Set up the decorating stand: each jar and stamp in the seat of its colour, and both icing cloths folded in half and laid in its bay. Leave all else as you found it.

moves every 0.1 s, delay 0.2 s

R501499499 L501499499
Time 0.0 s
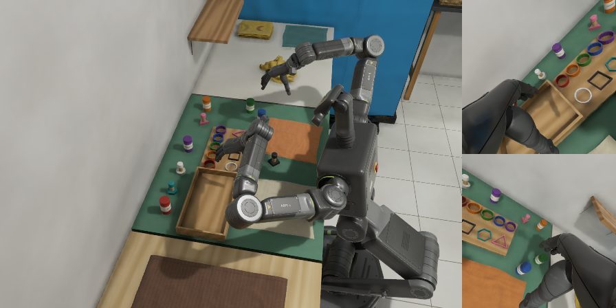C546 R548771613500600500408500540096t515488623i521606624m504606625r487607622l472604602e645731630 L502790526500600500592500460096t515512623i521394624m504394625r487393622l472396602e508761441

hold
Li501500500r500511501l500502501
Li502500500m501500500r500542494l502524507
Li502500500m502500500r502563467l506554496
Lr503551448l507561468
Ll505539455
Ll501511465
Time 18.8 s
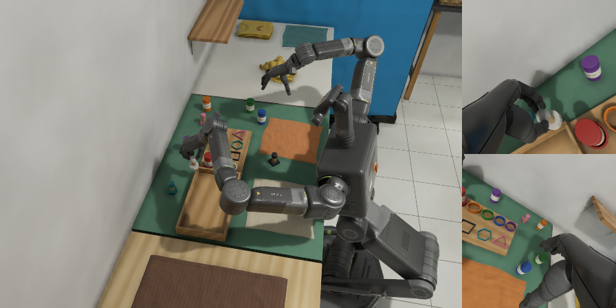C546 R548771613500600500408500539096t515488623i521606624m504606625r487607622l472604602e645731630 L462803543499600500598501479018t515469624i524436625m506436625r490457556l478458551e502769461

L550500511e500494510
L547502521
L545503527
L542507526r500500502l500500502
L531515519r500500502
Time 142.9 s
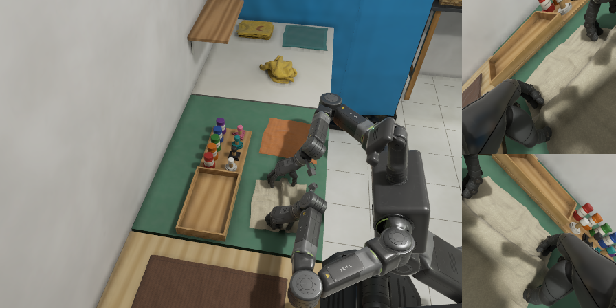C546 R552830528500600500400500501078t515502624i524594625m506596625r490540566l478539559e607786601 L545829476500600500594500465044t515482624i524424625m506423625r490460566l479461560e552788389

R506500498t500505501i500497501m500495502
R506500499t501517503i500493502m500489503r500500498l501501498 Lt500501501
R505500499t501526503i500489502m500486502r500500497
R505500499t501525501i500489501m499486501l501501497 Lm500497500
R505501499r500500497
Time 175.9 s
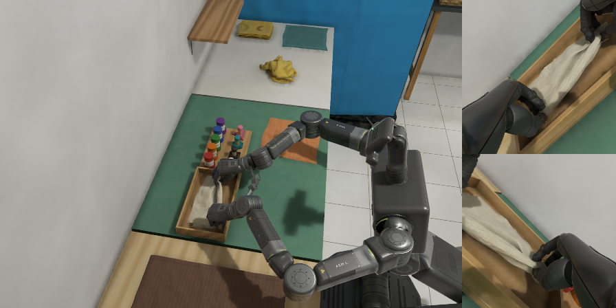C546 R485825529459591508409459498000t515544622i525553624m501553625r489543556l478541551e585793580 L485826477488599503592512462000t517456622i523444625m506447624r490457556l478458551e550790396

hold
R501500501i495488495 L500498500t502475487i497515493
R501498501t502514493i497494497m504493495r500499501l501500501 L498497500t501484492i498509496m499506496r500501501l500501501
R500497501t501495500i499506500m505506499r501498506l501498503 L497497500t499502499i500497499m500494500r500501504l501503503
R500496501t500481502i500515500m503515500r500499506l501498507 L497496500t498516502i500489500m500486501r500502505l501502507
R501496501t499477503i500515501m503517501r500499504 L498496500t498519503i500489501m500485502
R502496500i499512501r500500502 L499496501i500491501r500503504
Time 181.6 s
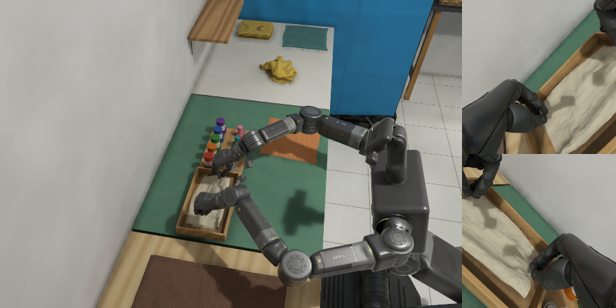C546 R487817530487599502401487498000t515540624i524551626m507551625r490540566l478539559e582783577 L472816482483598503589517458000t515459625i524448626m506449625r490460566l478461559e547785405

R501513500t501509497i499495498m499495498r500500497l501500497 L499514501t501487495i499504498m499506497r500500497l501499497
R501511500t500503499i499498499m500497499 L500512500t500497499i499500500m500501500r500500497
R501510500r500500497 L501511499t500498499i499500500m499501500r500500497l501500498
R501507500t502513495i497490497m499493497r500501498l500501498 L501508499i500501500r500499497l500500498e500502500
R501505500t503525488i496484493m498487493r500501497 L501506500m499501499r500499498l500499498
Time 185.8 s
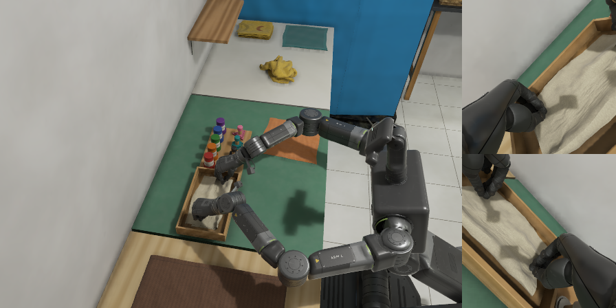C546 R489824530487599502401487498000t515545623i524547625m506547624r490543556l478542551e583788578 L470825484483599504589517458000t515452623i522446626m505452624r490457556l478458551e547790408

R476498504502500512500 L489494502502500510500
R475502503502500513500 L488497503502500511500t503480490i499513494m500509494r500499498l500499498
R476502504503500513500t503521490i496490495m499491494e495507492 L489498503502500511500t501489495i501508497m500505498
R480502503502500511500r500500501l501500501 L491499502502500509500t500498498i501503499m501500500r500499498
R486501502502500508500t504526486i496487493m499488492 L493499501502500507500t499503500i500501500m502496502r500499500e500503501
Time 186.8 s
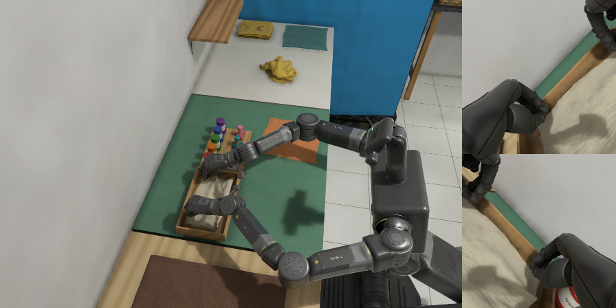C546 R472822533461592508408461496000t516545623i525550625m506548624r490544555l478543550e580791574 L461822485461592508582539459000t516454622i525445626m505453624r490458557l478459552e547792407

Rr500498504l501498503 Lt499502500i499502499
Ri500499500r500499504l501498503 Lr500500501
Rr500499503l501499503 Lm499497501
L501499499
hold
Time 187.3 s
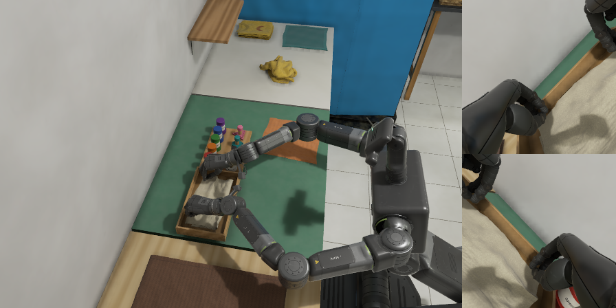C546 R472822533460591508408461496000t515543623i525551626m505549625r490542558l479541553e580791574 L461822486460591508582539459000t517454622i524446626m505453624r490458560l479460554e547792407

Rr500500501
L501499500
Rm501500500
Rt500501500 Lt499500500m501499501
R499499501499500498500i499498499 L499500501500500499500i499502499m501500501
R495501501498500494500 L495502501499500497500
R492503501498500491500 L492504502499500495500
R493506501499500492500 L492505502499500495500
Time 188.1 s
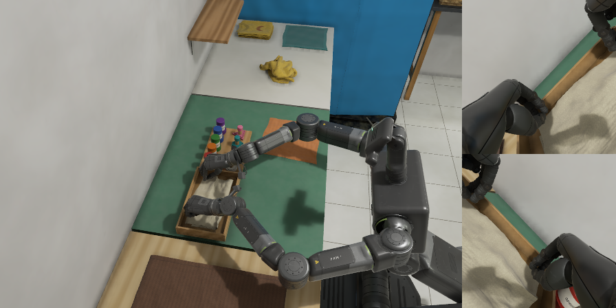C546 R472822533461592508408461496000t516542623i524551626m506549625r490542560l479541554e580791574 L461822485460591508582539459000t516455622i524446626m505451625r490458560l479460554e547792408

R496507501499500495500 L495506501
R499507500499500497500 L498507501500500499500
R501506500 L500507500
R502505500 L501505500
R502504500t501512496i497490497m499494497l500499501 L501503500
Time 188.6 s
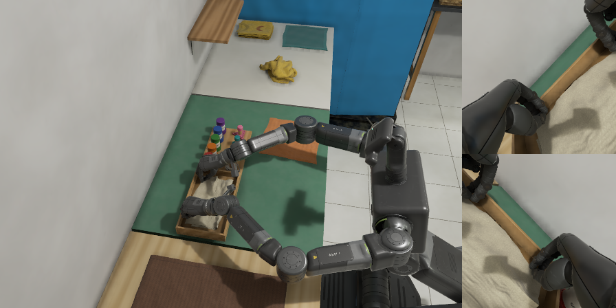C546 R469825533471596505404471497000t516543623i524551626m506549625r490542560l479541554e577790568 L457825486466594507585534458000t516455622i524446625m505451625r490458560l479460554e546792412

R501504500t502522490i495484493m499488493r500500499l500500499
R501504500t503527486i494481491m499485491r500500498 L501501500t500489496i498508497m499505497l500500501
R503503500t504525487r500501497l501501498 L502501499t502478490i497513495m499511494r500500499l500500499
R505503499i494483492l500501498 L505500499t503473486i496515493m499513492r500500498
R508503498r500501498 L507500498i496515493r500499497l500499498
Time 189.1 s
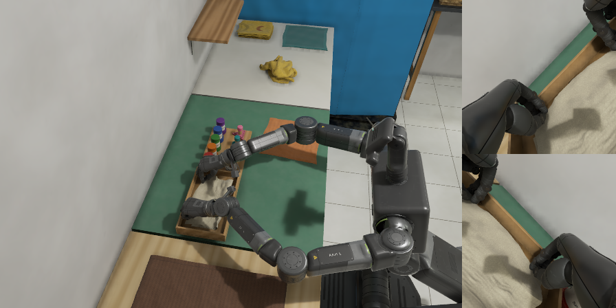C546 R469827533471596505404472497000t515546622i524549625m506547624r490542559l478540554e577790568 L457827486466594507585534459000t516454622i524446625m505452625r490458560l479460555e546793413

R510503498r500501498l500501498 L509500498l500499498
R510503499 L509500498r500499498
R509503499 L509500499t502474487m497512492r500499498l500499498
R508503499 L508500499
R507503499 L506500498i497517492m497513492
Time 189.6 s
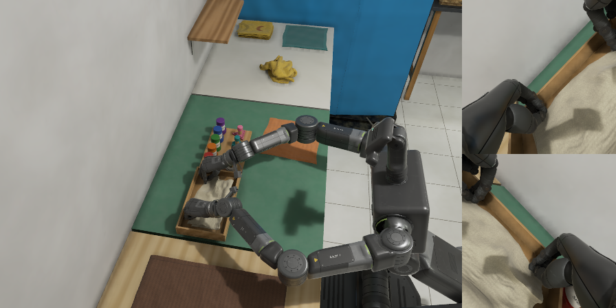C546 R472827533471596505404471497000t516547622i525548625m506547624r490543556l478542551e578791570 L460827485466594507585534459000t517452622i523446626m508452624r490457557l478459552e547794410

R505503500 L504500498
Li498518492
L502500500
Lm498513492
hold
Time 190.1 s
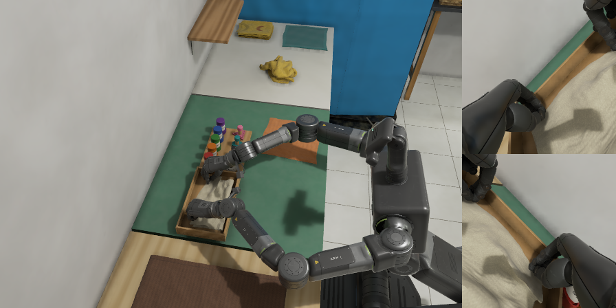C546 R474827532471596505404471497000t516547622i525548625m506547624r490543556l478542551e579791572 L462827485466594507585534459000t516450622i520444626m506452624r490457556l478458551e547794408

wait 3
R502498501501500498500 L500495500499500498500
R502493501500500495500 L501491500499500495500
R502488501500499493500 L502487500499500493500
R503485500499499492500e495485492 L506486500499500493500
R507489499499499492500 L509489498498500492500e498487505
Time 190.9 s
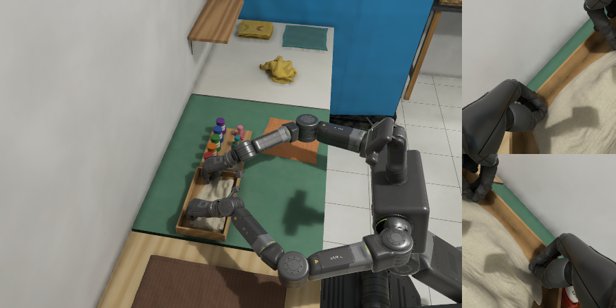C546 R474826532473596505404473497000t516547622i525548625m506547624r490543556l478542551e579790571 L462827485468594506585532458000t517450622i524445626m506453624r490457556l478458551e547793409

R510495499498499492500 L511495497498500492500
R509502499498499494500t502517492i495491495m499492495 L510500497498500494500t502479489i497516493m499510494r499500499l500500499
R506507501499500496500i495492496l500500501 L508505498499500496500t500488494i498511496m499506497r499499498l500499498
R503509500t502514494i496492496m499493496l501500500 L505507499t499497497i499506498m499501499
R502508500t501513493i497491496m498494496r499501498l500501498 L502507499500500499500t498506501i499502500m500495503r500499498
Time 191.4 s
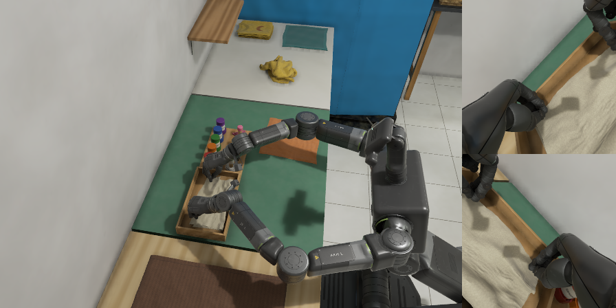C546 R478823532486599502401487496000t516547622i525548625m506547624r490543556l478542551e578785570 L466823484481598504589519458000t517449622i524445626m506454624r490457556l478458551e546788410

R501506500t500504497i499495498m498498499 L501506500r500501501l501501502
R501504500t500504498i498492498m499497499 L501504500t498504501r500502503l501502503
R501503500t502515493i496487495m500492496r500499501l500499501 Li499502499r500502505l501502504
Rt504524487i494483492m500488492 L501501500t498498499i498505498m500499500r500501504l501501504
R500502500m501488492 L500500500t500486493i497511495m500505497
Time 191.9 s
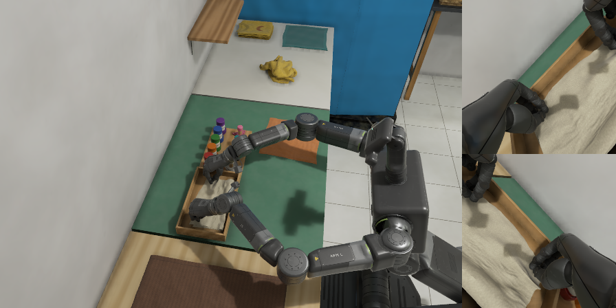C546 R478826532488599502401488496000t515547621i525550625m504547624r490544554l478543549e578787570 L467826484483598503589517458000t517452622i525445626m505455623r490457556l478458551e546790410

R498502501t504520489i493486493m501491494 L498500500t502476487i496516493m499510494r500499500l501500500
R495502502 L496500501r500499498l500499498
R493502503 L495500502m499508495r500499497
R492502502 L494499502m499505497l500499498
R492502502 L494499501t502480489i493512494
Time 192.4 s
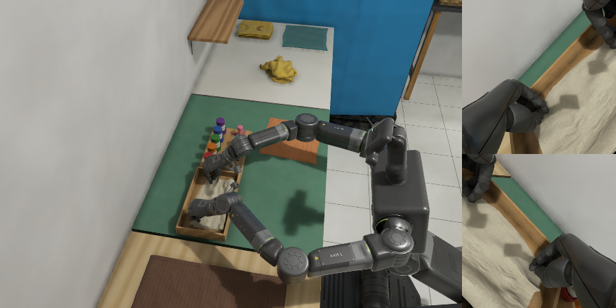C546 R477826532488599502401488496000t516551620i524547625m505544622r490543556l478542550e577787569 L466827484483598503589517458000t517447620i527447625m505459621r490458559l479459554e546790410

R493502502m499492495 L495499501r500500499
R494502502 L496499501
L498499501500500500500i497514493
R498502501 L499499501t504481489
Rm500496498 Li496513494
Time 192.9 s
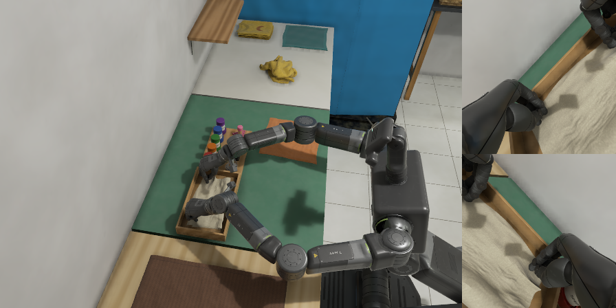C546 R473826533488599502401488496000t516551620i525547625m505540619r490543556l478542550e575787565 L463827484483599503589517458000t515446620i523448625m505460619r490457556l478458551e546790413

Li494510495
hold
Li497512495
hold
hold
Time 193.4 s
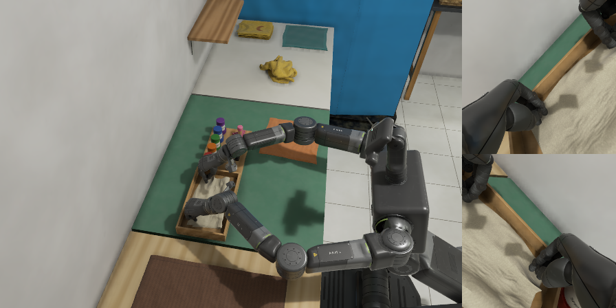C546 R472826533488599502401488496000t515552620i524546624m505539619r490543556l478542550e575787564 L463827485483599503589517458000t515444619i523449624m505460620r490457556l478458551e546790414

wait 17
R502496500 L502498499
R502490500 L503498499
R502483501 L505498499
R504478501500501500500 L507498499
R508477503500502501500 L509499498
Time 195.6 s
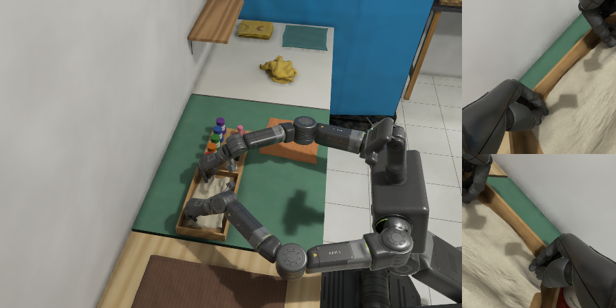C546 R472825533488599502401488496000t515552620i524546624m505539619r490543556l478542550e575787564 L463827484483599503589517458000t516444619i525451624m505460620r490457556l478458551e546790414

R511479504500503502500e505489510 L509499498
R513481507500504502500t503515492i496491495m500499499r500501499 L510500498
R515481506500504502500t501508496i498495498m500503502r500501498l500501498 L510499499
R516483506500504502500t500500499i499499499m500506504 L508500498
R515483506500504502500t499491503i500502501m500509506r500501498 L506499499
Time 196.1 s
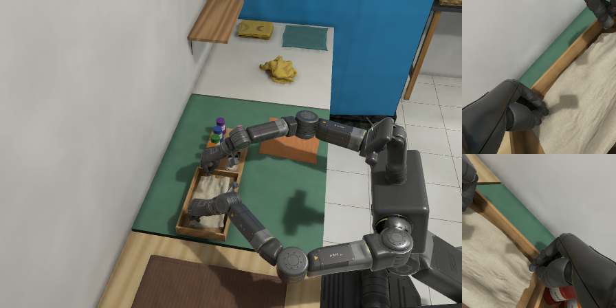C546 R475815535486599503401486500000t515552620i524546624m505539619r490543555l478542550e577781569 L466826484483598503589517458000t516444619i525451624m505460620r490457556l478458551e546790410

R512485505499504502500t498492502r500499502l501499502 L504499499
R509489504i500501500m499509506r500499504l502498504 L504499500
Rt497493501r500498505l501498504
R503497500t497493501i501501500l501499503
Rt497493501r500499502l501499502
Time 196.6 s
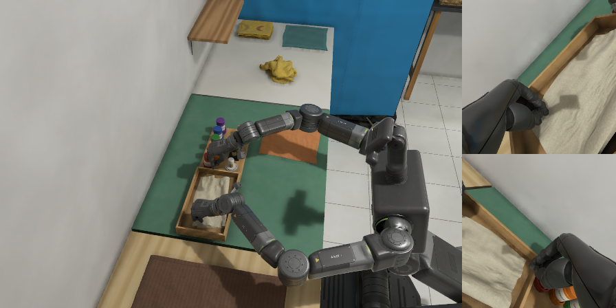C546 R481809537483599503402483506000t516550620i525549625m505540619r490543556l478542551e581779575 L469827483483599503589517458000t516444619i525451624m505460620r490457556l478458551e547790408

Rr500500502
Rt496493501i502503501m498510507l500500501
Rr500500501
Ri502504501m498511507
R501499500t495493501
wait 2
Ri502504501
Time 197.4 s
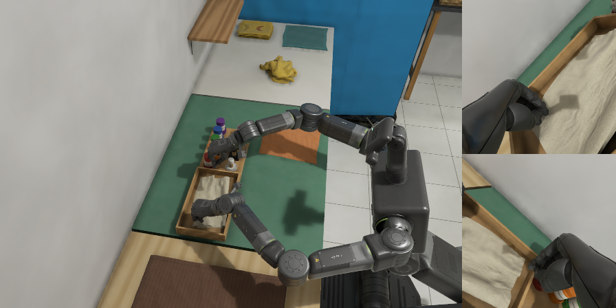C546 R482808538483599503402483506000t516548618i526548625m505538619r490542560l478540554e581779575 L469827483483599503589517458000t516444619i525451624m505460620r490457556l478458551e547790408

Rt494493501
Rm497512508
Ri502504501
Rm497512508
hold
hold
Ri502504501
Rt494493502
Ri502504501
Rm496512508
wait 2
Rm497510506
L501500500
Rt499504499i499500500m500498498l501500501 L500501500
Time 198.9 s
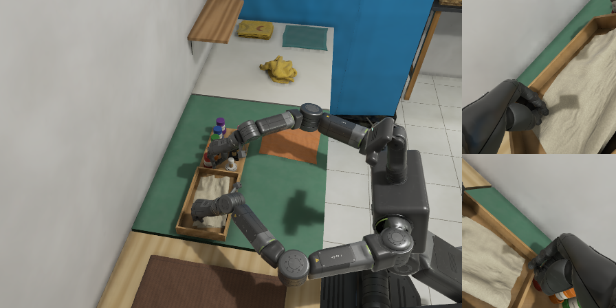C546 R482808538483599503402483506000t513544618i527550625m502548626r490542560l478540554e581779575 L469827483483599503589517458000t516444619i525451624m505460620r490457556l478458551e547790408

Rt503517494i497493497m501491494l501500500 L499500500
Rt501490503i500503501m502502500r500499506l500499505 L497500500
Rt500491503i501506502l500499505 L494500501
Rt499491503 L492500502
Rt500496502i500503501 L491500502
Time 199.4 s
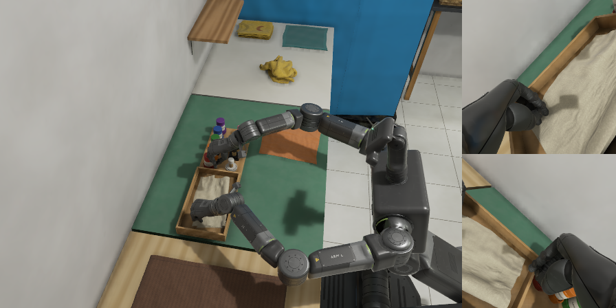C546 R482808538483599503402483506000t512542620i525547625m502550626r490541564l479539557e581779575 L468827483483599503589517458000t516444619i525451624m505460620r490457556l478458551e547790409

Rt501499501i499500500m501500500 L491500501
Rt502500501 L491500501
Rt502501501i499499500m501500500 L493500501
L495500501
Rt501502501i499499500m501499500
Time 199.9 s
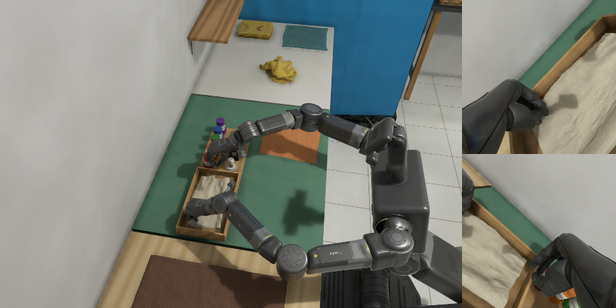C546 R482808538483599503402483506001t512535623i525552626m504551626r490541566l479539560e581779575 L463827484483599504589517458000t516444619i525451624m505460620r490457556l478458551e546790413

Rt501502501 L499500500
Rt501503500m501500499
Rt501504500m501500499
Rt501505500
hold
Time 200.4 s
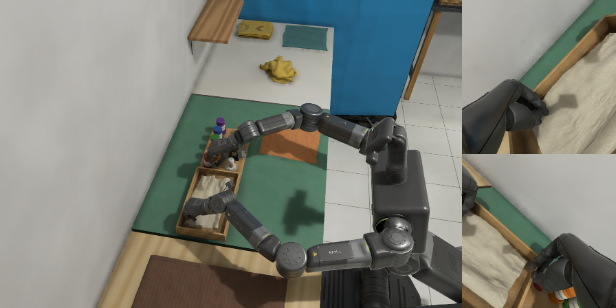C546 R482808538483599503402483506000t514538624i524550626m506550626r490541566l479539560e581779575 L462827485483599504589517458000t516444619i525451624m505460620r490457556l478458551e546790415

Ri499499499m500498499
Rt502514495i498493497m499493496r500500498l500500498
Rt503523489i496488494m499488493r500500497l501500497
Rt502514494i498493497m499493496r500500497
Rt501503499i499498499m499498499r500500497l501501497
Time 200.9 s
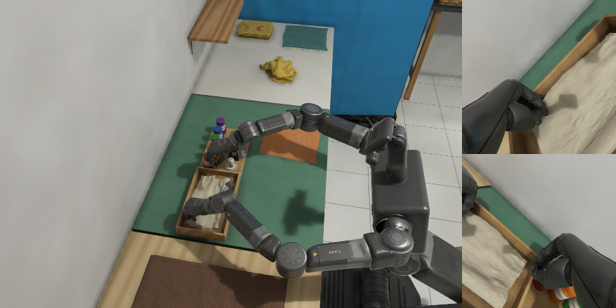C546 R482808538483599503402483506000t515543624i524549625m506550625r490541565l478539559e581779575 L462827485483599504589517458000t516444619i525451624m505460620r490457556l478458551e546790415

R502497500t500499499i501501500m499501500l500500499 L501498499t502486492i496508496m500501499
R504493499t500487501i503513502m500514502r500500501l500500501 L501492499t500507501i499494500m501485504r500502502l501502502
R507488497500499499500t500474501i502524502m500529502 L502483499t499533506i501475503m502465507r500502507l501502506
R510484496t500469501i501528501m500528501r500500502l500500503 L505473498t499545506i500469502m501459507r500502508l501502507e499485499
R514482495500498498500i498518499m500518499r500500502l500500502 L512468497t499545507i500476502m501465508r500501506
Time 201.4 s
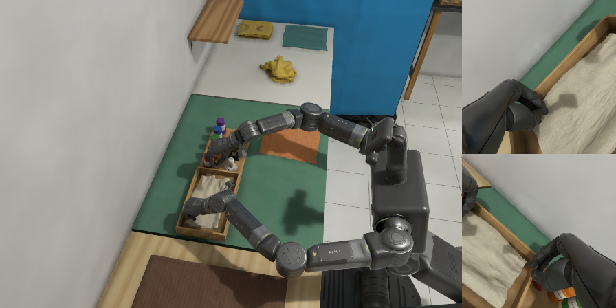C546 R482807537484599503402483506005t515536624i525557626m506557626r490540563l479539557e581779576 L462825485483599503589516458000t516444619i524448624m505458618r490459558l478459552e546790415

R516482494500498498500i498513498m500510498r500500502 L521469494500499499500t499525500i498485499m500482500r500500504l500501503
R519483493500498498500m500505499l500500501 L530472493500499497500l500500502
R522485492500498498500 L534475491499498497500l500500501
R525489492500498498500e505492507 L536477491499499497500
R526493492500499497500 L536477492500499497500
